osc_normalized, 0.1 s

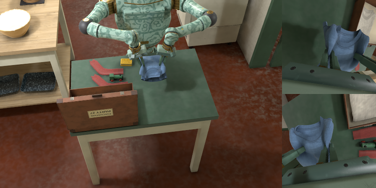R 533 -52 192, 14 27 -95, 3 -96 -27, 7. L 534 67 189, 12 -27 -95, -4 -96 27, 8. Base. Camera 1888 -162 1542, -64 5 -77, 9 100 -2

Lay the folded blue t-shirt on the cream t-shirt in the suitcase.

[0.000, 0.000, 0.000, 0.000, 0.000, 0.000, 0.88, 0.000, 0.000, 0.000, 0.000, 0.000, 0.000, 0.89, 0.002, -0.170, 0.004]
